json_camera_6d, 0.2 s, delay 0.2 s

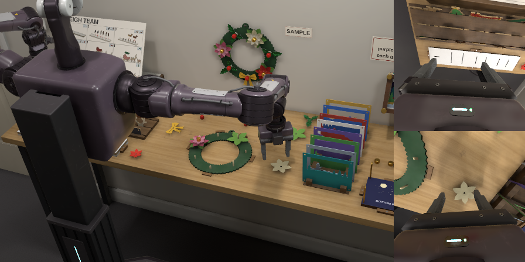R 273 81 1818, 10 79 60, 99 -14 1, 71. L -580 -189 2067, 11 79 60, 91 16 -38, 110. Base. Camera 1242, -11 -79 -60
{"right": {"position": [0.273, 0.081, 1.818], "rotation": [-0.092, -0.598, 0.796, 0.990, -0.139, 0.010], "gripper": 0.071}, "left": {"position": [-0.580, -0.189, 2.067], "rotation": [0.392, -0.590, 0.706, 0.913, 0.158, -0.375], "gripper": 0.110}, "base": [0.000, 0.000, 0.000]}

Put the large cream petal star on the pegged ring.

{"right": {"position": [0.289, 0.105, 1.817], "rotation": [-0.091, -0.597, 0.797, 0.990, -0.141, 0.008], "gripper": 0.071}, "left": {"position": [-0.580, -0.189, 2.067], "rotation": [0.392, -0.591, 0.705, 0.913, 0.158, -0.375], "gripper": 0.110}, "base": [0.000, 0.000, -0.001]}
